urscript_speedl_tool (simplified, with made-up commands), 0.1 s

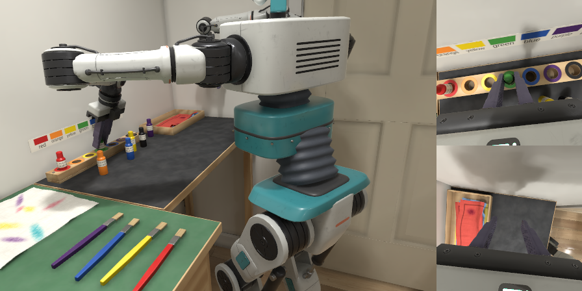R -42 220 1409, 5 98 20, 92 4 -40, 60. L -437 340 1017, -40 90 18, 40 0 92, 25. Base. Camera 397, -2 34 94, 100 5 0

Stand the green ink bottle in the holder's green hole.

right: speedl(in_tool([0.000, 0.000, 0.000, 0.00, 0.00, 0.00]), a=5)
right: rq_move(135)
left: speedl(in_tool([0.000, 0.000, 0.000, 0.00, 0.00, 0.00]), a=5)
left: rq_move(176)
set_base([0.000, 0.000, 0.00])
